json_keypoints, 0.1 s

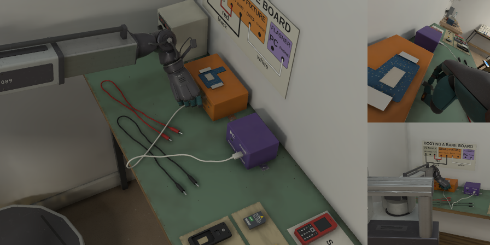R 725 -266 877, 25 -3 -97, -31 -95 -5, 0, tips 19 36 106, 20 54 102, 7 33 70, -8 29 64, -17 31 57. Camera -9 -1044 1994, 44 50 -75, 74 -67 -1
{"arm": {"points": [694.6, -262.4, 993.5, 727.8, -256.4, 877.9, 721.5, -275.4, 876.8], "thumb": [18.8, 36.4, 105.6], "index": [20.0, 54.4, 101.6], "middle": [7.3, 32.7, 69.9], "ring": [-7.8, 29.0, 63.9], "little": [-17.2, 31.2, 56.7]}}

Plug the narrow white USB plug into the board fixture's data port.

{"arm": {"points": [690.3, -262.5, 994.1, 723.5, -256.5, 878.5, 717.2, -275.4, 877.4], "thumb": [21.4, 46.9, 97.6], "index": [20.6, 49.9, 99.6], "middle": [7.2, 32.8, 69.8], "ring": [-8.1, 29.0, 62.8], "little": [-16.5, 31.4, 57.3]}}
